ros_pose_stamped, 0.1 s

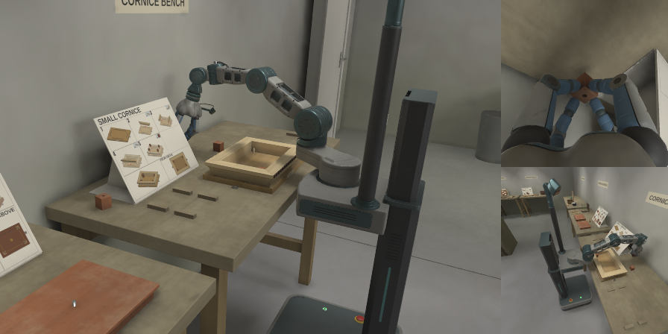R 762 -111 89, 21 16 -97, 12 98 18, 31, tips 0 -23 157, 24 0 157, 0 27 157, -27 0 157. Base. Camera -207 1495 642, 35 -87 -34, -92 -39 5
pose: {position: {x: 0.7621, y: -0.1111, z: 0.0890}, orientation: {x: 0.070, y: 0.989, z: 0.086, w: 0.100}}
gripper: {position: 0.0313}
thumb: {thumb_x: 0.0000, thumb_y: -0.0229, thumb_z: 0.1574}
index: {index_x: 0.0239, index_y: 0.0000, index_z: 0.1567}
middle: {middle_x: 0.0000, middle_y: 0.0274, middle_z: 0.1575}
ring: {ring_x: -0.0268, ring_y: 0.0000, ring_z: 0.1574}
base: {forward: 0.0000, left: 0.0000, turn_left: 0.000}

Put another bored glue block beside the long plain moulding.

pose: {position: {x: 0.7308, y: -0.1287, z: 0.1273}, orientation: {x: 0.068, y: 0.989, z: 0.086, w: 0.099}}
gripper: {position: 0.0165}
thumb: {thumb_x: 0.0000, thumb_y: -0.0154, thumb_z: 0.1544}
index: {index_x: 0.0139, index_y: 0.0000, index_z: 0.1523}
middle: {middle_x: 0.0005, middle_y: 0.0147, middle_z: 0.1524}
ring: {ring_x: -0.0141, ring_y: 0.0000, ring_z: 0.1521}
